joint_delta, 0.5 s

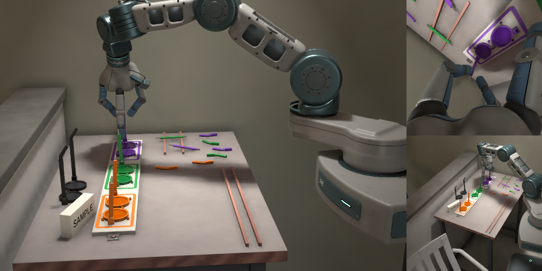R joints 60 -35 49 59 43 59 -55, 548 -485 110, -6 -36 -93, 99 -16 -1, 18, tips 0 -19 157, 124 0 138, 0 19 157, -124 0 139. Torso joints 546. Base. Camera 657 936 494, -22 -93 -31, -97 23 0

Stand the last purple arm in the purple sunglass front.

R632393415631341459485499t500501500i500500500m500501500r500500500
